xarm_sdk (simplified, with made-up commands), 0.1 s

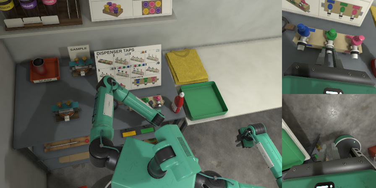R 451 -479 167, -1 1 -100, -95 -30 0, 17. L 567 111 49, 63 36 -69, 50 -87 0, 24. Base. Camera -205 86 1453, 53 6 -85, 28 -96 10
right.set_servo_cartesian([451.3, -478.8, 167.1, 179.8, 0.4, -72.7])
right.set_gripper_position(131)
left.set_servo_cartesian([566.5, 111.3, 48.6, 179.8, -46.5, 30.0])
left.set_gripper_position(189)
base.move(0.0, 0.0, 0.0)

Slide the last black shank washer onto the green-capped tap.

right.set_servo_cartesian([451.5, -478.6, 167.2, 179.8, 0.3, -72.7])
left.set_servo_cartesian([573.3, 115.0, 48.5, 180.1, -45.3, 29.6])
left.set_gripper_position(114)
base.move(0.1, 0.0, 0.0)
